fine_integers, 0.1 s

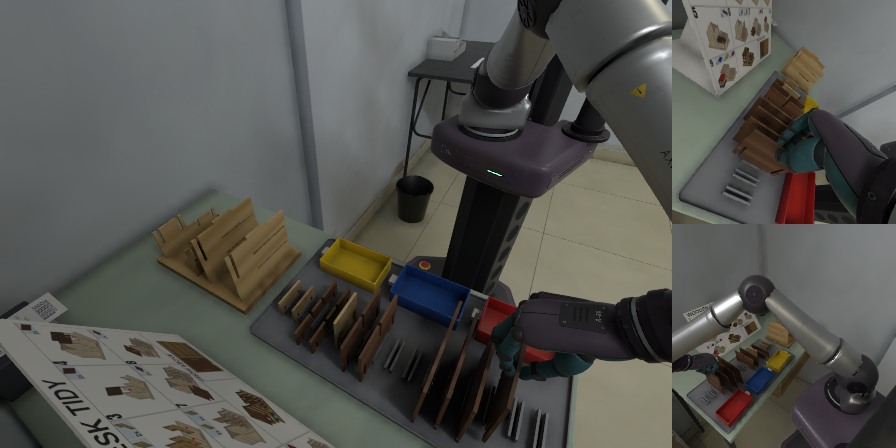R 482 339 138, 2 -7 -100, 34 -94 7, 0, tips 15 41 124, 21 57 125, 4 56 124, -10 40 66, -21 39 60. Base. Camera 767 361 558, -44 -61 -66, -79 61 -5
48157,33934,13823,30210,5369,176,35,1530,4111,12402,2069,5660,12512,415,5631,12413,-974,4033,6604,-2076,3870,5964,0,0,0

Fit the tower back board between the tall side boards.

48187,33970,19167,30206,5355,176,0,1545,4946,12103,2043,5114,12304,448,5030,12116,-979,4056,6604,-2128,3871,5973,-3,-5,1
